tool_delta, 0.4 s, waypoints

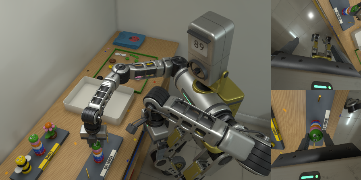R -177 916 597, 0 100 0, 100 0 -2, 43. L 62 669 448, 0 100 0, -33 0 95, 110. Base. Camera 1069, 0 69 73, 100 -1 0

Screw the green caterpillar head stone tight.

R499503499500500500515 L499500500 B500500500
